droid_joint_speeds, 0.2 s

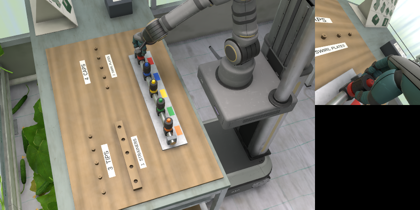R joints 76 5 60 126 -54 45 96, 392 -186 93, -2 1 -100, 26 -96 -2, 23, tips 12 22 104, 20 58 105, 5 57 104. Torso joints 511. Base. Camera 626 767 1135, -17 -54 -82, -95 30 0

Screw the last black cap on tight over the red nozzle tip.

[-0.85, 1.08, -0.36, -0.99, 0.08, 1.89, 1.77, 0.90, 0.000, 0.000, 0.000, 0.000, 0.000, 0.000, 0.000, 0.000, 0.000, 0.000, 0.000, 0.000, 0.00]
